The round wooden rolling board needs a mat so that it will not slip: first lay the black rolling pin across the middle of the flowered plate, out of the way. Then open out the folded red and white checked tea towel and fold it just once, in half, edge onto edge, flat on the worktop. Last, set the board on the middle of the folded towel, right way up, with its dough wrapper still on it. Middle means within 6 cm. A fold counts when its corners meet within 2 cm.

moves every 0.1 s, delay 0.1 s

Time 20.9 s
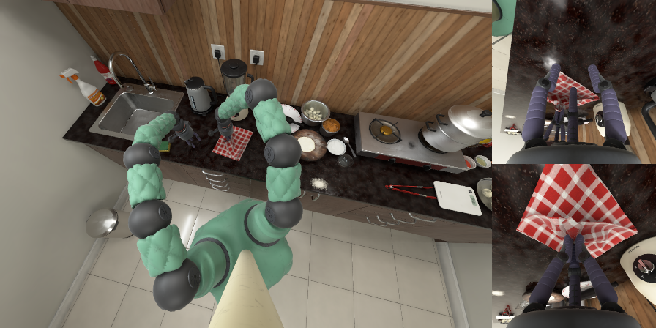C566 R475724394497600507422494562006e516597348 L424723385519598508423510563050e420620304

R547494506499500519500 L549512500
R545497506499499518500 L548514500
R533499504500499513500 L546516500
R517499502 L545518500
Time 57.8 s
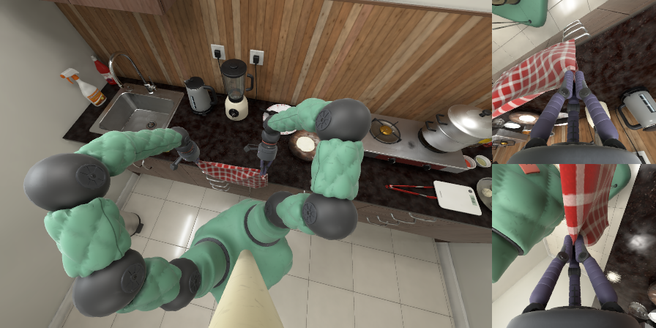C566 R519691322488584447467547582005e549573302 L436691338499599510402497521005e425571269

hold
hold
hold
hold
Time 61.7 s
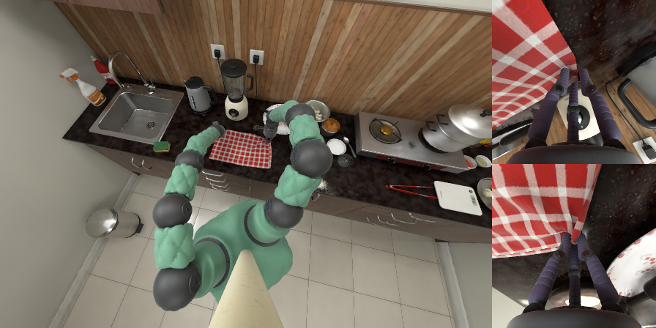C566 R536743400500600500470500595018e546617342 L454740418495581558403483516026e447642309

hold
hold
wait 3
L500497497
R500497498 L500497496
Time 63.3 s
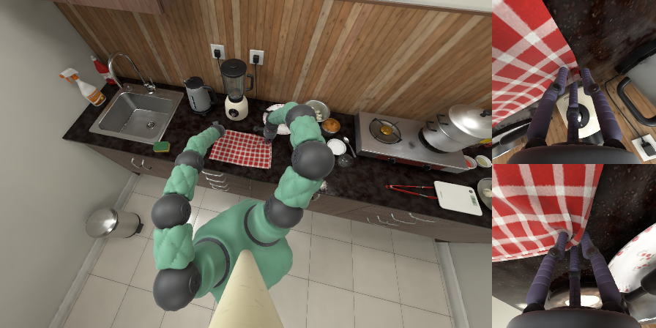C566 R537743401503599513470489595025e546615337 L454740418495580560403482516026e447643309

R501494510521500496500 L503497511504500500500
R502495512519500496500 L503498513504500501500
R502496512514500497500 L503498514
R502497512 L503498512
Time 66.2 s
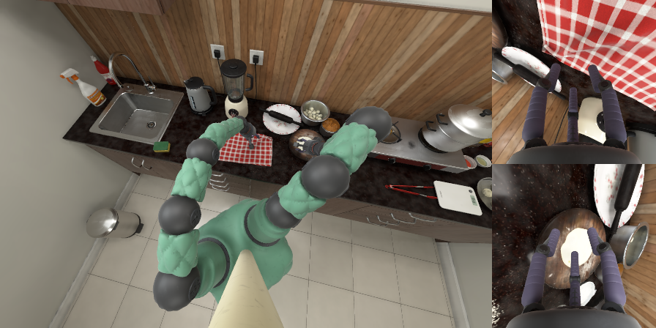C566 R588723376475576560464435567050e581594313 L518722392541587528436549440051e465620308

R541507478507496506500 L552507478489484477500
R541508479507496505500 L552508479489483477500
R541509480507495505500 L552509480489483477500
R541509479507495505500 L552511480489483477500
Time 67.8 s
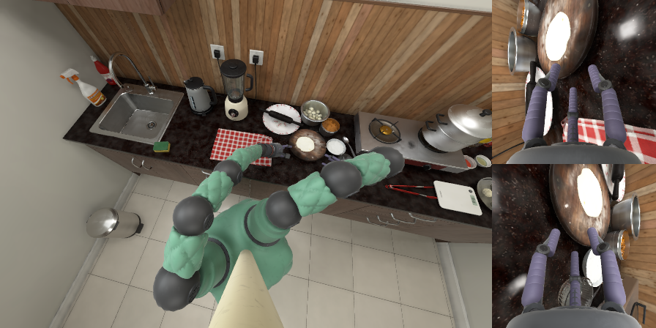C566 R623732359454556569469417547050e607623303 L563732376576556533509542409051e482640299

hold
L499498498
hold
R497497501500501500497
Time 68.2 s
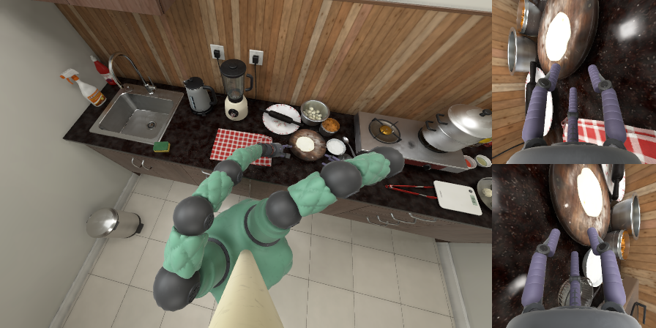C566 R623732359454556569469417547050e607622303 L563732376576556533509541409051e482640299

R483490513498503498500
R468481527496504495494
R455474538494505493500
R451473541494506493496
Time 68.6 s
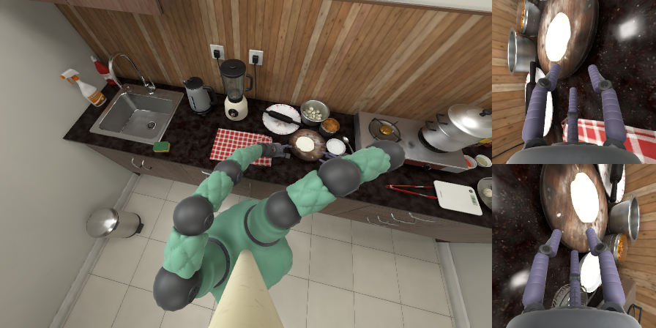C566 R612726368461562568467422552042e601613307 L563732376576556533509541409051e482640299

R451474541494506493500
R453474540494506493497
R453474540494506493500
R452475539493506493497
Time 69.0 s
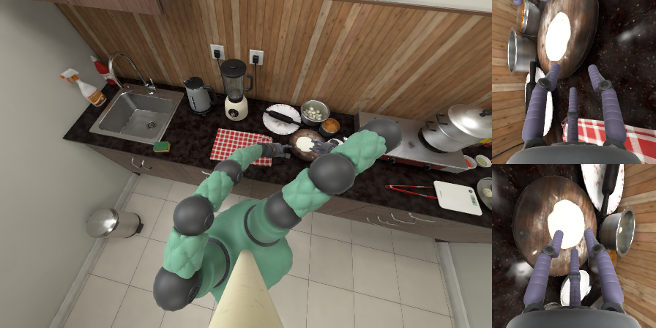C566 R596718383472570566465429561037e588598314 L563732376576556533509541409051e482640299

R450479537492506493500e460475513
R449483535491507493500
R447491530490507493500
R446498526488507492496
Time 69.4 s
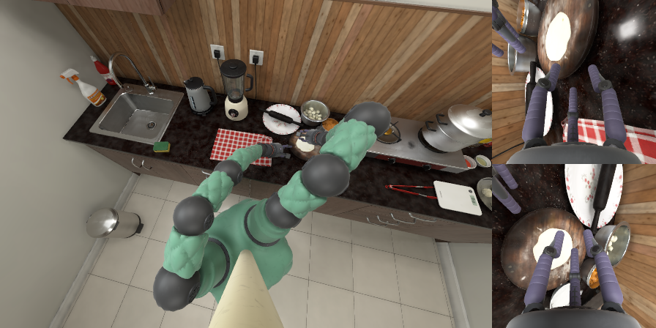C566 R581713395482578560464438570035e574589318 L563732376576556533509541409051e482640299

R443507520486507492500
R441513517484507491500
R439519513482507491500
R440523511481507491497
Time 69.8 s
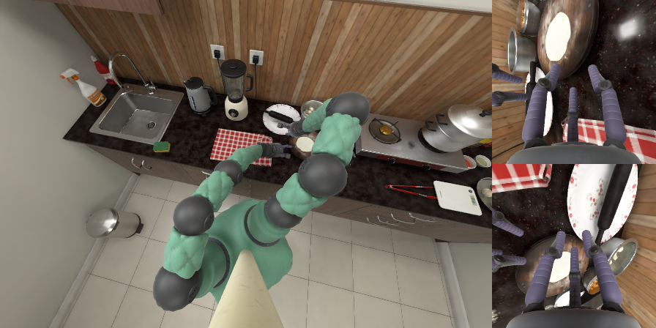C566 R561718402495589545465456583031e562589326 L563732376576556533509541409051e482640299

R445526507480507490500
R451528502479507489500
R461530495477506487500
R470530489476505487500
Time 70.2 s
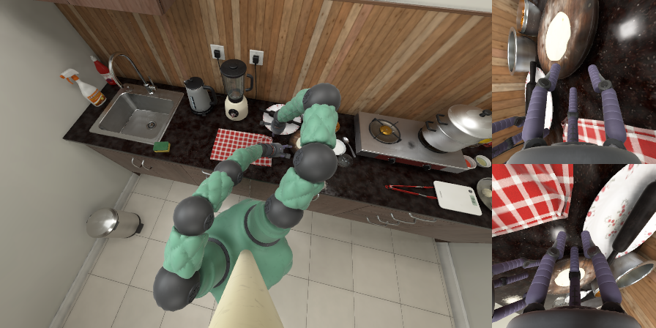C566 R543728403511597521469483594028e550597341 L564732376576556533509541409051e483640299

R482521489483503491500
R491510493491501495500
hold
hold
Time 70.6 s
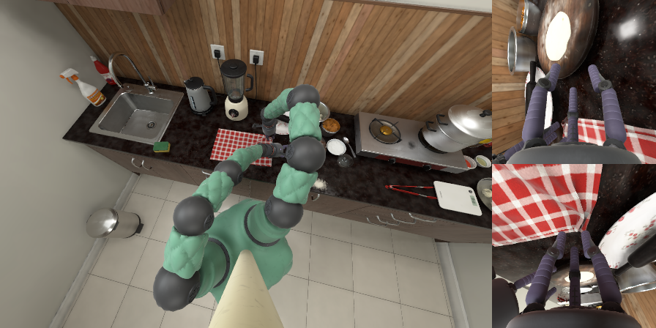C566 R539734401519598505471501596028e544603348 L564732376576556533509541409051e483640299

hold
R501513501500500500503
R501526502
R501530501
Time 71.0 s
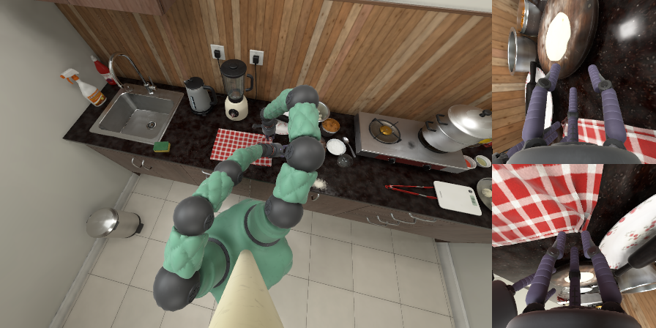C566 R539740402519598505471501596031e544607349 L564732376576556533509541409051e483640299

R501523500500500500509
R502511500
R504504501499500501512
R505502502
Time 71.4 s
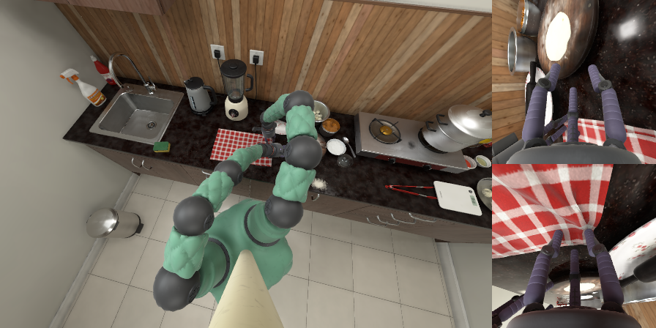C566 R540744403519598505471501596047e544612351 L564732376576556533509541409051e483640299

R505502503498500501512
R505502504
R505501503498500500512
R505501503
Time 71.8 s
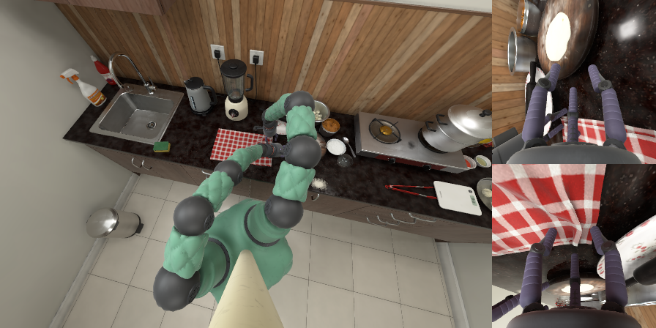C566 R541744405518598502471504596069e545613352 L564732376576556533509541409051e483640299

R504501503
R503500502499500499500
hold
hold
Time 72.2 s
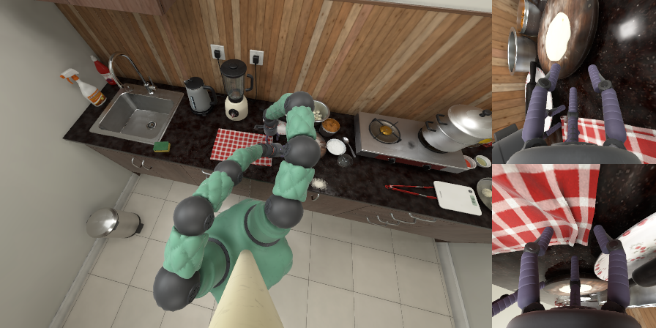C566 R542744406518598500471505595070e545615353 L564732376576556533509541409051e483640299

R500499499501500500500
R501491499
R501483499
R500475499
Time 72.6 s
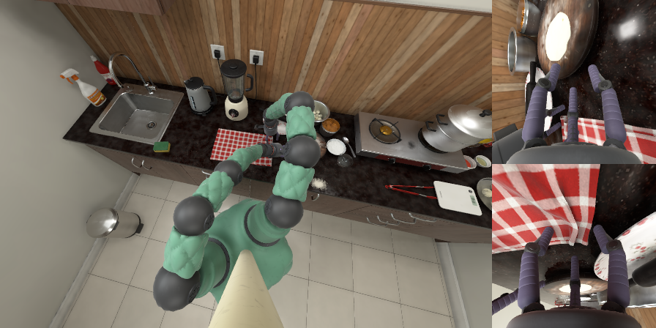C566 R543742405517598500471505596069e545613352 L564732376576556533509541409051e483640299

R499474498
R499481498
hold
hold
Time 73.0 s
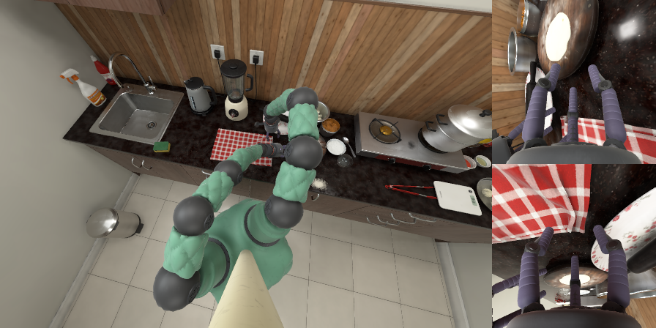C566 R542736406518598501471504596069e546608351 L564732376576556533509541409051e483640299

R500498499
hold
R500495498502500500488
R503483499510499503500
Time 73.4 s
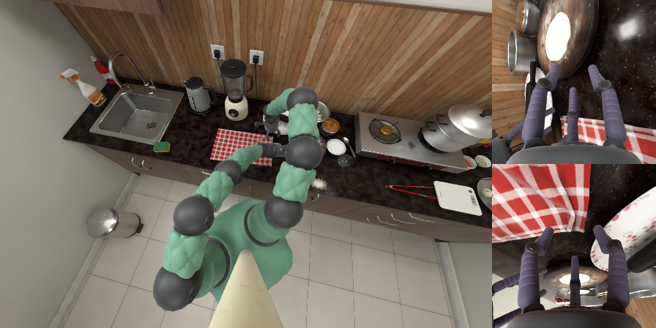C566 R542736405518598501471504596069e546608350 L564732376576556533509541409051e483640299

R506469499519498507481e518464477
R516459497525496511500e528457466
R525459493526495512500e532461459
R538464489524494511500
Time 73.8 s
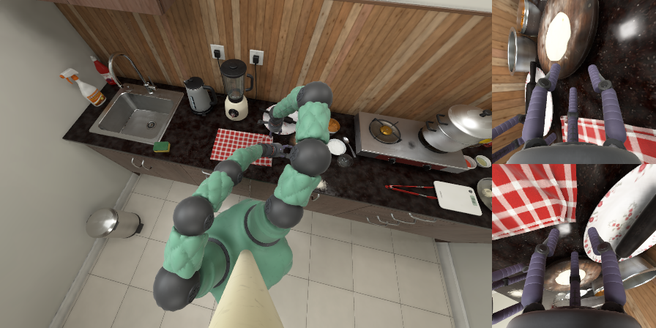C566 R549723405505595531468473591050e553594340 L564732376576556533509541409051e483640299

R549470486521493511500
R556474483519492510500
R560477481519492509500
R559483478518492509500
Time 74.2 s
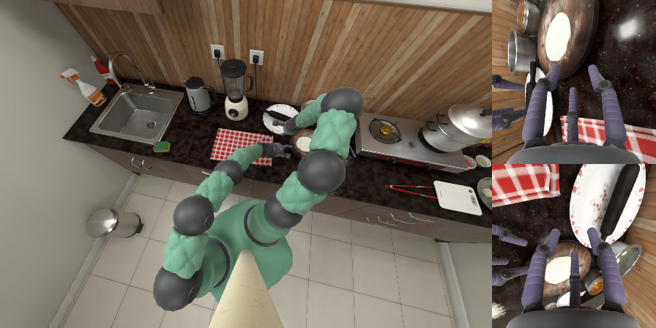C566 R566715401492587549465451580050e565588324 L563732376576556533509541409051e482640299

R557489475516493509500
R555496471513493508500
R552504466511493508500
R551511462510493508500
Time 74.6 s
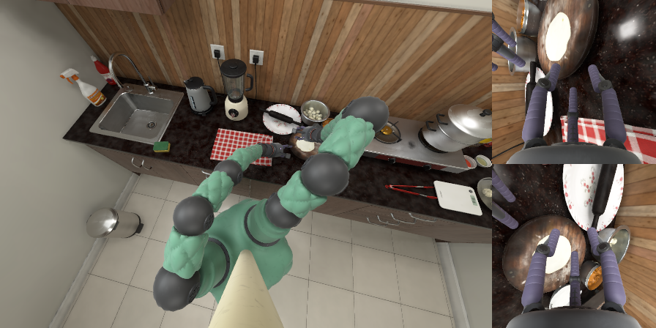C566 R585713392479576562464435567050e578589318 L563732376576556533509541409051e482640299

R549517458509493508500
R548521456507494507500
R548523456507494507500
R547524456506494507500
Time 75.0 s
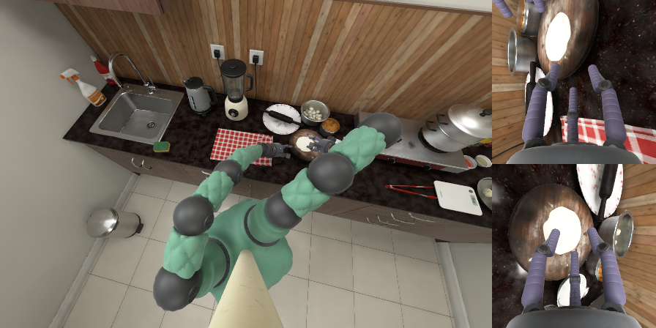C566 R605722375466566567466425556050e592601313 L563732376576556533509541409051e482640299

R547524455507494507500
R548523455506494507500
R545522457506494506500
R531515470504496504500
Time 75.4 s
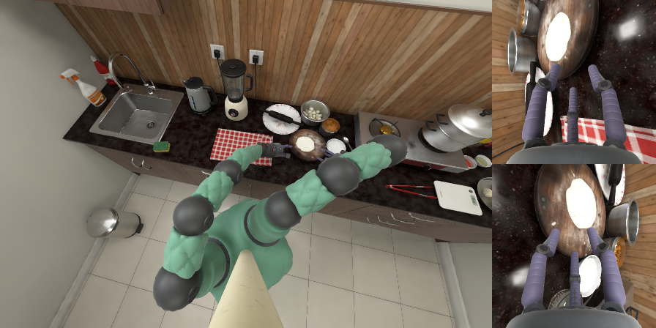C566 R619729362456558569468419549050e606617305 L563732376576556533509541409051e482640299

R515507484
hold
hold
hold
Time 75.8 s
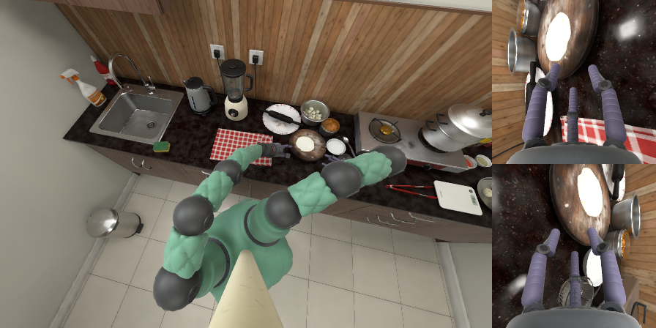C566 R623732358454556569469417547050e608621303 L563732376576556533509541409051e482640299

R496507506 L506507501
R492516512e496520507 L512515504
R489522516 L516522506
R489522516 L517522506
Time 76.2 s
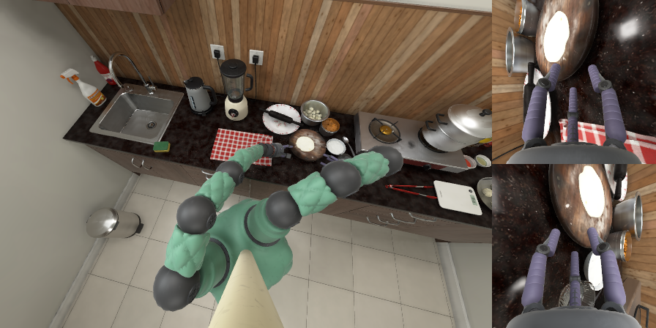C566 R621737363454556569469417547050e607626305 L567737378576556533509541409051e484646300

R490516513 L516516505
R491511511 L514511504
R491506510 L512505504
R493502509 L510502503
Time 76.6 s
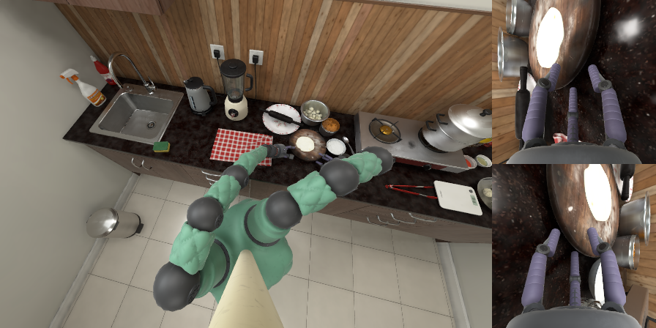C566 R618742367455556569469417547051e606630308 L572742381576556533509541409051e488655300

R493501507 L507500501
hold
hold
R496499501501499501489 L501499498500500500489
